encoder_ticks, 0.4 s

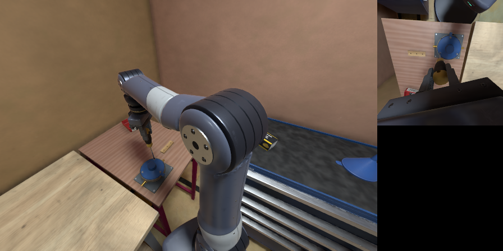R joints -17 17 74 0 89 140, 455 123 232, 1 0 -100, -84 53 -1, 31. Torso joints 476. Base. Camera 19 121 612, 71 -30 -64, -39 -92 0
1849,2236,2889,2044,3059,3639,31,476,0,0,2048

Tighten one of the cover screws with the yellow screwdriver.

1848,2238,2876,2042,3072,3292,21,476,0,0,2048
